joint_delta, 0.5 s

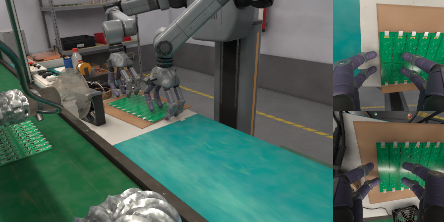R joints 72 60 -88 126 79 -76 -25, 521 -133 36, -1 16 -99, -2 99 16, 71, tips 22 -45 175, 22 44 173, -22 44 173, -22 -32 174. L joints -59 145 33 105 -64 45 -45, 532 117 20, 0 -11 -99, 0 -99 11, 62, tips 22 42 169, 22 -39 173, -22 -41 173, -22 42 169. Torso joints 556. Camera 1198 854 429, -63 -68 -38, -72 69 -5

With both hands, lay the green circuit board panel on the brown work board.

R578511562528605412511523t500489501i500512503m500512503r500476502 L611429508538542600459525t500511507i500487504m500489503r500511506
